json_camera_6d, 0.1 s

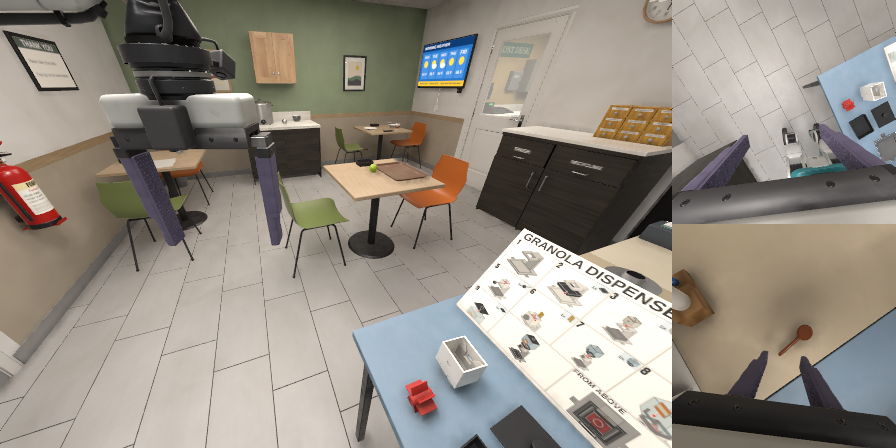R 837 472 269, 27 87 41, -38 49 -79, 58. L -152 14 307, 0 85 53, 100 0 1, 128. Base. Head 0 32. Camera 607, 0 -85 -53
{"right": {"position": [0.837, 0.472, 0.269], "rotation": [0.885, -0.061, -0.461, -0.377, 0.486, -0.789], "gripper": 0.058}, "left": {"position": [-0.152, 0.014, 0.307], "rotation": [-0.007, -0.525, 0.851, 1.000, -0.004, 0.005], "gripper": 0.128}, "base": [0.000, 0.000, 0.000], "head": [-0.005, 0.553]}

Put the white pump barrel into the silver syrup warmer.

{"right": {"position": [0.842, 0.474, 0.260], "rotation": [0.886, -0.061, -0.460, -0.376, 0.486, -0.789], "gripper": 0.058}, "left": {"position": [-0.152, 0.014, 0.307], "rotation": [-0.007, -0.525, 0.851, 1.000, -0.004, 0.005], "gripper": 0.128}, "base": [0.000, 0.000, 0.000], "head": [-0.005, 0.553]}
